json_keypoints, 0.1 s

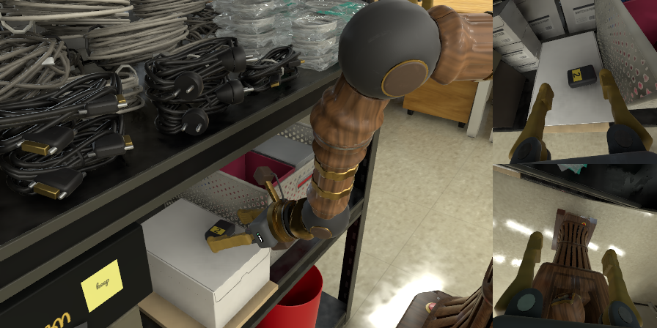R 359 61 453, 0 0 -100, 0 -100 0, 100. L 504 434 158, 85 8 -52, 10 -100 1, 79. Camera 89 895 662, 55 -67 -51, -78 -63 -1
{"right": {"points": [359.5, 61.5, 573.4, 359.5, 121.3, 453.3, 359.4, 1.3, 453.5]}, "left": {"points": [401.9, 424.5, 220.1, 508.9, 384.5, 158.3, 499.1, 483.5, 157.4]}}

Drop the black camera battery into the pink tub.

{"right": {"points": [359.4, 61.5, 573.4, 359.3, 121.3, 453.3, 359.3, 1.3, 453.5]}, "left": {"points": [423.3, 421.4, 203.7, 531.8, 382.6, 143.7, 521.2, 481.5, 142.9]}}
